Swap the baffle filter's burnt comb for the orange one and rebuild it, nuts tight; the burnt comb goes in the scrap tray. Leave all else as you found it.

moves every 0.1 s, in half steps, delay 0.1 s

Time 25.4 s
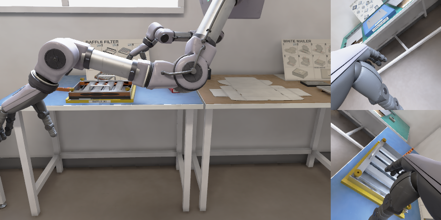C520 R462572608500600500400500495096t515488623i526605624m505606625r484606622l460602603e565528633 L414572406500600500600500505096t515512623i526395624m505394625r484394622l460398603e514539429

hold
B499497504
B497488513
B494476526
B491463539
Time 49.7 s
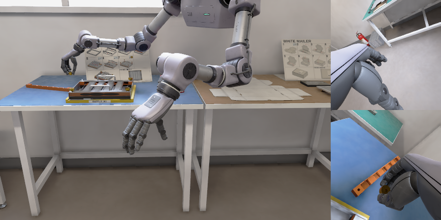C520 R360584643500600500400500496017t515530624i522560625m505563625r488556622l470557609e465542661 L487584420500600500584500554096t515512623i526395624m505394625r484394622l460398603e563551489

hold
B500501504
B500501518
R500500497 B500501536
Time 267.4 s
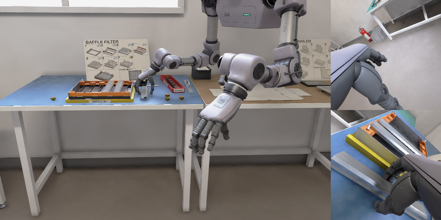C520 R472606618503600500400503494051t515514624i523580625m505581625r489540566l473537560e567562659 L532584421500600500584500554096t515512623i526395624m505394625r484394622l460398603e607551490

R502498501502500481500t500508499i500494499m500495499r500500497l500500497
R503498500502500481500t501510499m500494499r500500497
R501498498500500483500t501510499i499492499m500493499r500500497l500500497
R500498500501500486500t500495501i500500501m500499501r500500503l500500502
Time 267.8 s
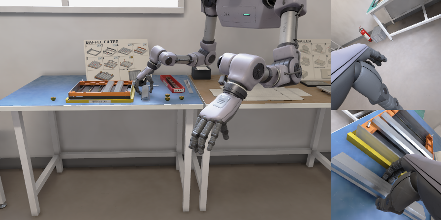C520 R472605618516599501401516494041t515522624i523577625m505578625r489540563l473538557e561562659 L531584421500600500584500554096t515512623i526395624m505394625r484394622l460398603e607551490

R500498500501500488500t499492501m500501501l500500503
R502498501500500493500t499492501
Rt500497500r500500501
Ri500501500
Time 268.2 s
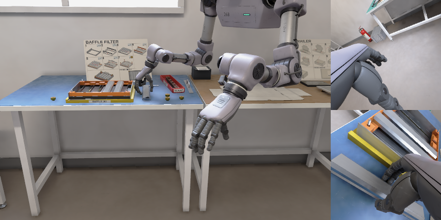C520 R473605618524597501403524494045t515516625i523576626m505577625r489540566l473537559e556562659 L531584420500600500584500554096t515512623i526395624m505394625r484394622l460398603e607551490

Rt500501500
Rt500501500i500498500m500499500
Rt500505500i499494500m500495500
Rt500505500
Rt500505500i500499500m500494500
Rt500505500m500494500
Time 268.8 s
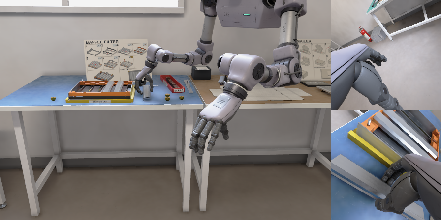C520 R473605619524597501403524494039t515519625i523573626m505574626r489540566l473538559e556561659 L532584421500600500584500554096t515512623i526395624m505394625r484394622l460398603e607551490

Rt500503499i500496499m500498499
Rt500507498i499492498m500497498r500500498l500500498
Rt501512497i499491498m500494497r500500497
Ri499493499r500500497l500500497
R498494499m500495499r500500497
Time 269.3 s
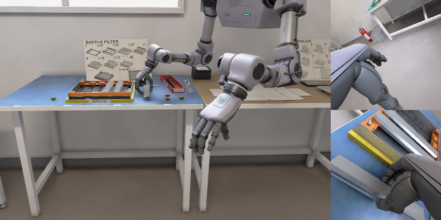C520 R473605619524597501403524494036t515521624i523571625m505572625r489540565l473538558e556562659 L532584420500600500584500554096t515512623i526395624m505394625r484394622l460398603e607551490

R498486499r500500497l500500498
R498478499r500500497l500500498
R498474499r500500497l500500498
R498480499
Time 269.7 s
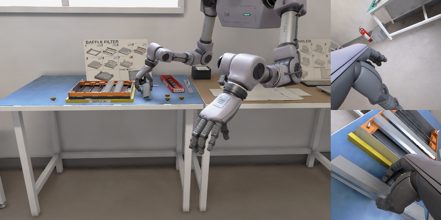C520 R473602618524597501403524494036t515521624i523571625m505572625r489540561l473538555e556561660 L532584420500600500584500554096t515512623i526395624m505394625r484394622l460398603e607551490

R500490500r500501497l500501498
hold
hold
R499486502r500501499l500501498
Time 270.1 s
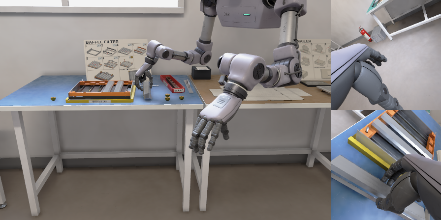C520 R473600618524597501403524494036t515521624i523571625m505572625r488541557l473538553e555561660 L532584420500600500584500554096t515512623i526395624m505394625r484394622l460398603e607551490

R497468500
R490446500
R478434499498500503500
R448440496497500508500
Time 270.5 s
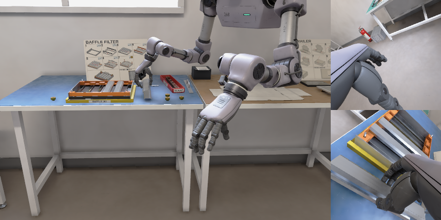C520 R472594618524597501403524494036t515521624i523571625m505572625r488542557l472539551e552560662 L532584421500600500584500554096t515512623i526395624m505394625r484394622l460398603e607551490

R419456494497502510500
R402474491496502512500
R399488492495502514500
R398496493494502515500
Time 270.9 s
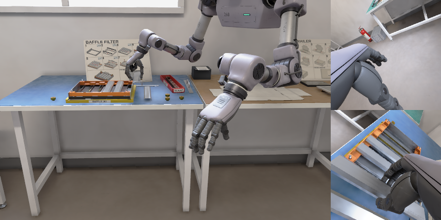C520 R457584617517599498402517495036t515521624i523571625m505572625r488542557l472539551e538557662 L531584420500600500584500554096t515512623i526395624m505394625r484394622l460398603e607551490

R396498492495502516500
R394500491495502516500
R397502490495502516500
R396502492495502516500
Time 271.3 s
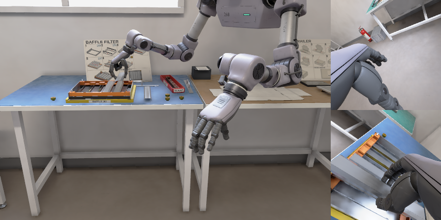C520 R435583616507600494400507495036t515521624i523571626m505572625r488542557l472539551e526555656 L532584421500600500584500554096t515512623i526395624m505394625r484394622l460398603e607551490

R399502492496502515500
R409512492496502515500
R425522494498502513500
R457532498
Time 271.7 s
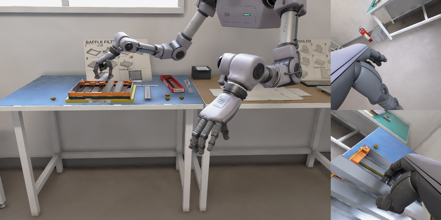C520 R413584614498600491400497497036t515521624i523571626m505572625r488542556l472539551e515552646 L531584420500600500584500554096t515512623i526395624m505394625r484394622l460398603e607551490

R481534498
R497524498500500503500
hold
hold
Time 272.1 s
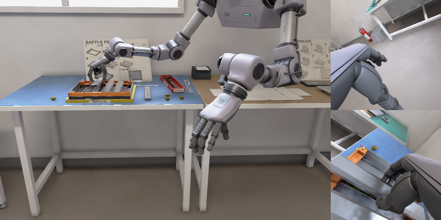C520 R407590614494599491400494497036t515521624i523571626m505572625r488542557l472539551e513551642 L532584421500600500584500554096t515512623i526395624m505394625r484394622l460398603e607551490

hold
hold
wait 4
R502502501
hold
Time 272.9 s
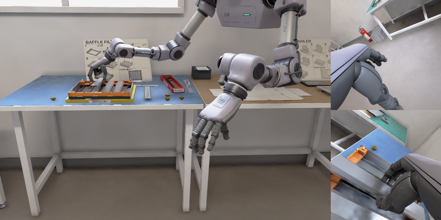C520 R407590613494599491400493497036t515521624i523571626m505572625r488542557l472539551e513551642 L532584420500600500584500554096t515512623i526395624m505394625r484394622l460398603e607551490

R500506500500500503500
R500508500
R501512498
R500510500
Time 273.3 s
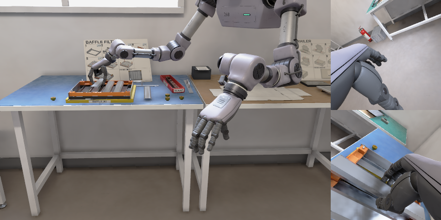C520 R408592614493599491400492497036t515521624i523571626m505572625r488542557l472539551e514552642 L532584420500600500584500554096t515512623i526395624m505394625r484394622l460398603e607551490

R499510502
R499510504
R499510504
R499510504
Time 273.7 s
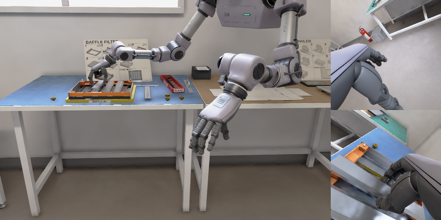C520 R408594614493599491400492497036t515521624i523571626m505572625r488542557l472539551e514552642 L532584420500600500584500554096t515512623i526395624m505394625r484394622l460398603e607551490

R500510503503500500500
R500510500507500500500
R500510497510500500500
R501510496510500500500
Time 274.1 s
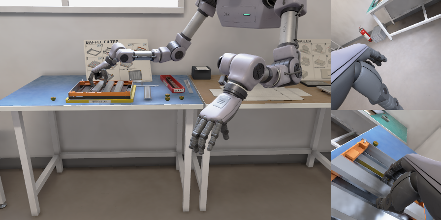C520 R407596614493600494400492497036t515521624i523571626m505572625r488542557l472539551e514552641 L532584421500600500584500554096t515512623i526395624m505394625r484394622l460398603e607551490

R501508496
hold
hold
Rt502510499r500501499l500501500
Rt501504499i500497499m500498499
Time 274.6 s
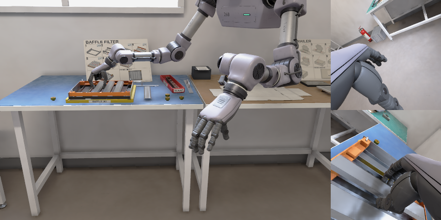C520 R407598614493600498400493496036t515521624i523571626m505572625r488543556l472540551e514553638 L532584421500600500584500554096t515512623i526395624m505394625r484394622l460398603e607551490

Rt500499500i500501500m500501500r500499500l500499500
Rr500499501l500499500
Rt500499500m500501500
Rt500498500i500501500
R502500501t500497500m500501500
R500494500i500501500
